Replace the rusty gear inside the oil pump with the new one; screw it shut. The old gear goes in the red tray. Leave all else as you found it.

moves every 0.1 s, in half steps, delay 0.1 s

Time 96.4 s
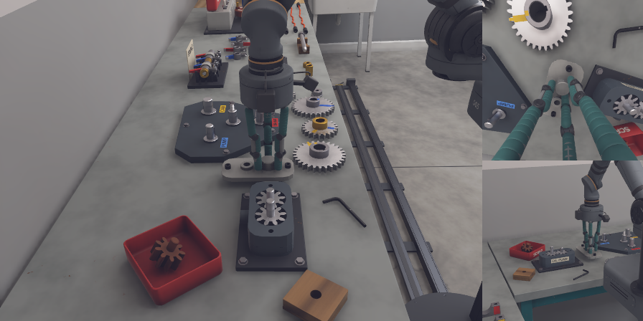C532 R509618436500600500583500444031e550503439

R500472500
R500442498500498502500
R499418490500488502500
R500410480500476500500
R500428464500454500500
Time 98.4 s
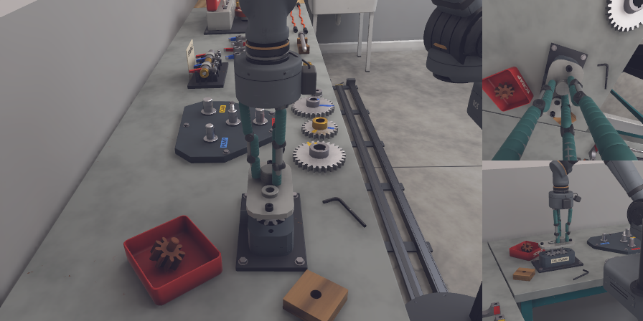C532 R508601401500600500556500583031e557500422

hold
hold
R500500500500498500500
R500504500
R500508500
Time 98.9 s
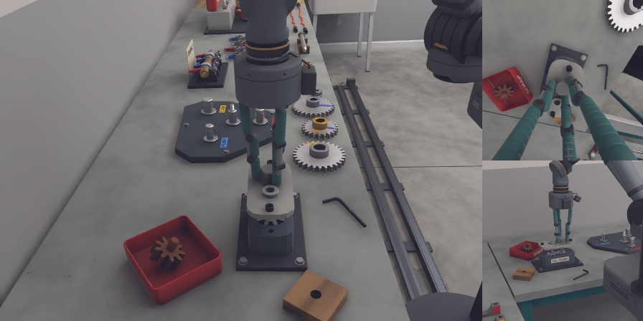C532 R508601401500600500555500583031e556500422

R500508500
R500508500
R500508500
R500508500
R500508500
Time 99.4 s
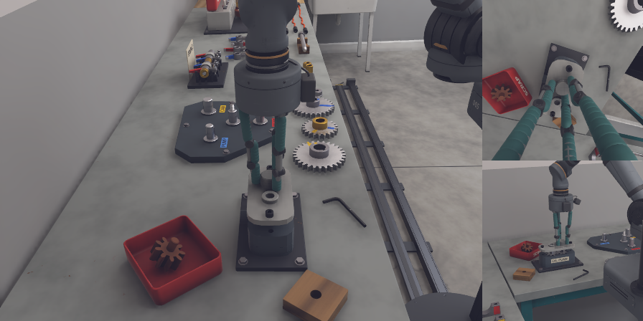C532 R508604401500600500555500583031e555501421

R500510500
R500510500
R500510500
R500508500
R500508500
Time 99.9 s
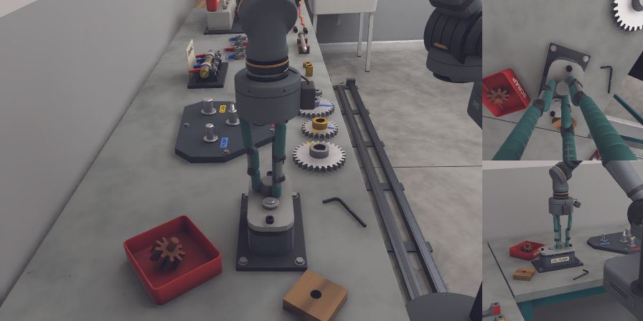C532 R508607401500600500555500583031e554502421

R500508500
R500508500
R500508500
R500506500
hold
